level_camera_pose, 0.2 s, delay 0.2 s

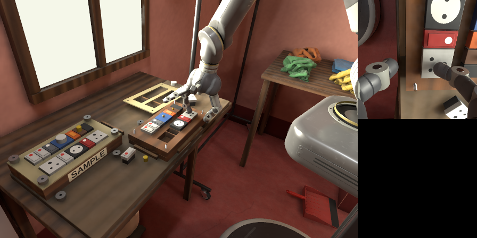R 102 478 745, -8 100 5, -85 -9 53, 49, tips 0 -39 175, 30 124 157, 0 33 175, -30 124 157. Camera 566, 4 57 82, 100 -7 0
R525619436492600505415491553049t500500500i500500500m500500500r500500500

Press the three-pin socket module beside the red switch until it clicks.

R526615437497600502417497555071t500497500i500501499m500520508
